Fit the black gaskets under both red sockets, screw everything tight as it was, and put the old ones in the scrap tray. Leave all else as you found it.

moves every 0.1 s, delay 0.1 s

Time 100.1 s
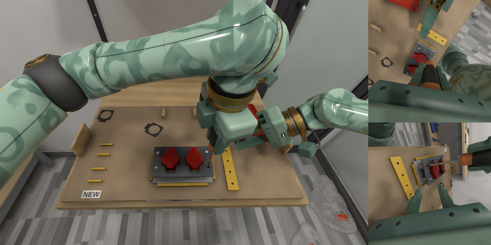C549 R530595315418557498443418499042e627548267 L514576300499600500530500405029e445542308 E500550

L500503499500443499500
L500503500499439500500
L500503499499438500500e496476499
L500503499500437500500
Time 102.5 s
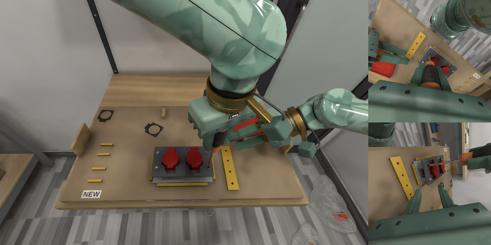C549 R530595315418557498443418499042e627548267 L514576300500600501410500456029e450488290 E500550

hold
hold
L500498499500503500500
L500494499500510500500
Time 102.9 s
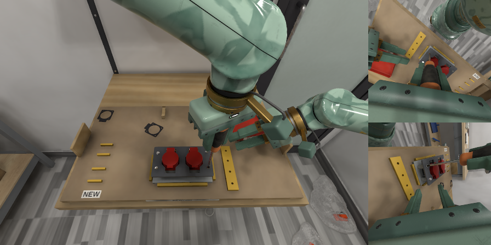C549 R530595315418557498443418499042e627548267 L514576300499600501410500456029e450488290 E500550

L500494500500524500500
L500497500500539500500
L499499500500551500500
L500500500500558500500
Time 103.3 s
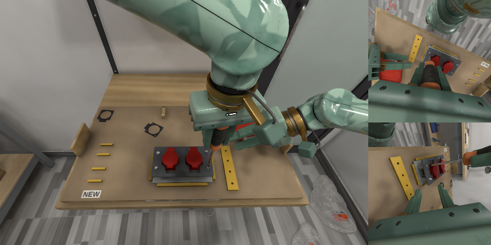C549 R530595315418557498443418499042e627548267 L514574300500600501400500499029e446494296 E500550

L500500499500560501500
L500500499500560501500
L500500499500561501500
L500500499500561501500
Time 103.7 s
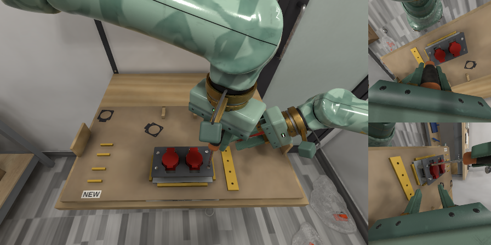C549 R530595315418557498443418499042e627548267 L514574300501600501427500568029e443503301 E500550

L500500500500561501500
L500500500500561500500
L500500499499560500500
L500499499500561501500e502531507
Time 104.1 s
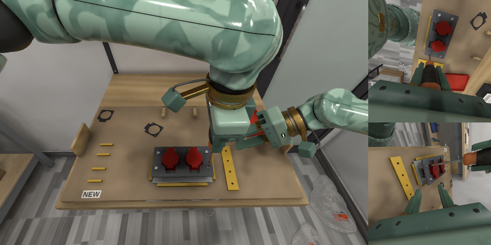C549 R530595315418557498443418499042e627548267 L514574300501600500519500598029e441518306 E500550

L500499499500561501500
L500500499500561501500
L500500499500560500500
L500500499500561500500e504528502
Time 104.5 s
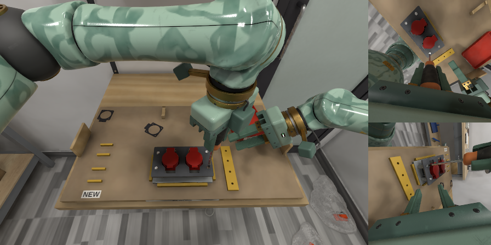C549 R530595315418557498443418499042e627548267 L514574300500600499583500556029e442527308 E500550

L500500499500561500500
L500500499500561501500
L500499499500561501500
L500500500500561500500e503508499
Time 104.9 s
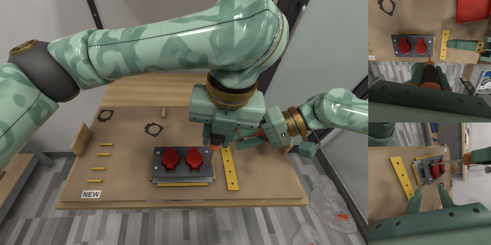C550 R530594315418557498443418499042e627548267 L514574300499600499592500461029e445540308 E500550

L500501500500561500500e499500500
L499502500500556500500e500502500
L500505499500536500500
L500506499500510500500
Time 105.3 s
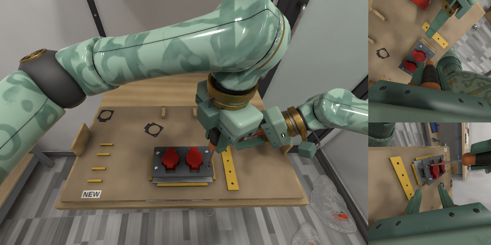C549 R530595315418557498443418499042e627548267 L514575300499600500533500406029e445542308 E500550

L500504499500479500500
L500504499500455499500
L500503499500443499500
L500503499499439500500
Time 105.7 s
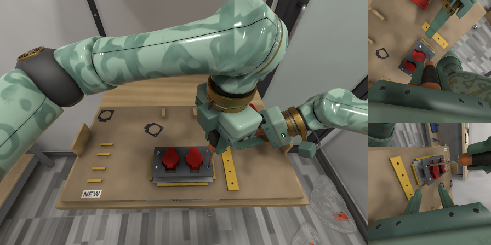C549 R530595315418557498443418499042e627548267 L514576300500600500557500418029e444538308 E500550

L500503500499438500500e496477499
L500503499499438500500
L500503499500437500500e496480498
L500503499500437500500
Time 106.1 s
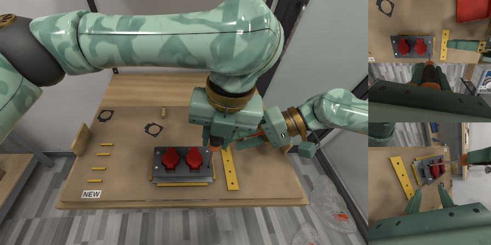C549 R530595315418557498443418499042e627548267 L514576300500600500600500503029e442525308 E500550

L500503499499438500500
L500503499499437499500
L500503499500438499500
L500503499500438500500
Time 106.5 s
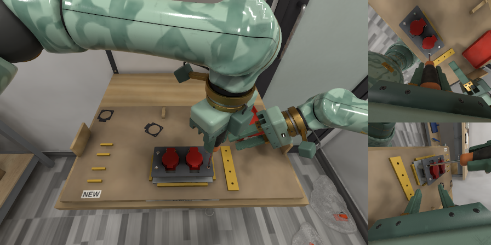C549 R530594315418557498443418499042e627548267 L514576300501600500561499580029e442513305 E500550

L501503499499438500500
L500503499499437499500e504476490
L500503499500437499500
L500503499500438499500
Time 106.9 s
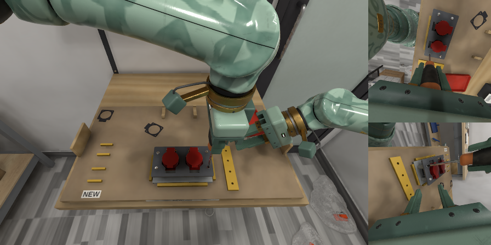C549 R530595315418557498443418499042e627548267 L514576300500600501487500599029e443504301 E500550

L500503499499438499500
L500503500499437499500
L500503499500438499500
L500503499500437499500e513482484
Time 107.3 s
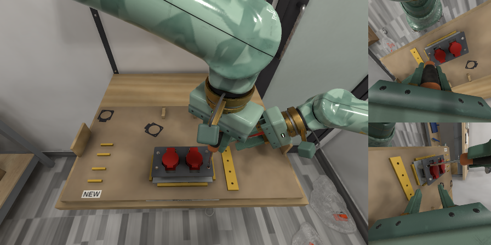C549 R530595315418557498443418499042e627548267 L514576300500600501409500542029e448491293 E500550

L500503499500437499500e508492492
L500503500500441499500e505500499
L500503500500463499500
L500503500500485499500
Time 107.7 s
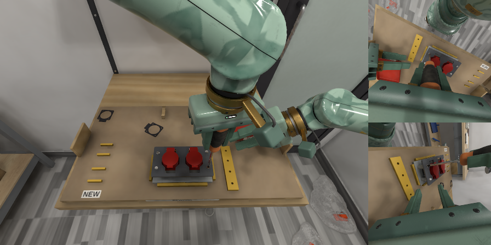C549 R530595315418557498443418499042e627548267 L514576300499600501405500468029e450488291 E500550

hold
L500503500500499500500
hold
L500502500500500500500
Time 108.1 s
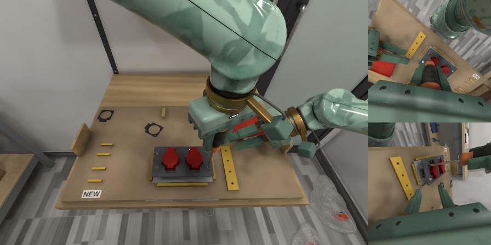C549 R530595315418557498443418499042e627548267 L514576300499600501410500456029e450488290 E500550

L500498500500503500500
L500494500500509500500
L500494499500524500500
L500497499500540500500
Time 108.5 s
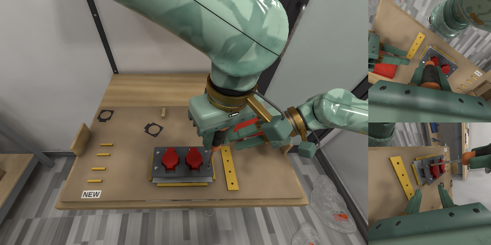C549 R530595315418557498443418499042e627548267 L514575300499600501406500466029e450488291 E500550

L500499500500552500500
L500500500500558501500
L500500499500559501500
L500500499500560501500
